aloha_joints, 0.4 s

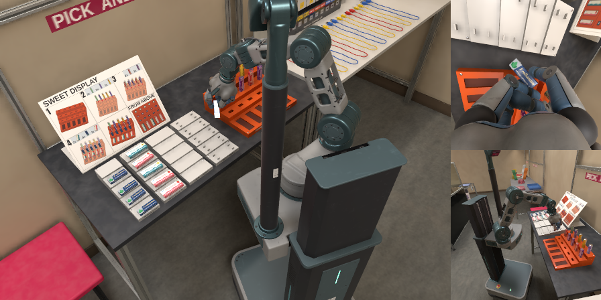R joints 68 -107 20 99 3 40 45, 505 145 966, 30 20 -93, 95 -15 27, 0, tips 0 23 127, 21 0 162, 0 -18 94, -16 0 159. Torso joints 575. Base. Camera -615 425 1875, 68 -18 -71, -31 -95 -6
[1.179, -1.873, 0.352, 1.732, 0.054, 0.694, 0.778, 0.00, 0.000, 0.023, 0.127, 0.021, 0.000, 0.162, 0.000, -0.018, 0.094, -0.016, 0.000, 0.159, 0.575, 0.000, 0.000, 0.000]

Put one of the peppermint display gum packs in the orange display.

[1.352, -1.829, 0.312, 1.821, 0.059, 0.546, 0.331, 0.00, 0.000, 0.028, 0.121, 0.009, 0.000, 0.158, 0.000, -0.023, 0.094, -0.002, 0.000, 0.152, 0.575, 0.000, 0.000, 0.000]
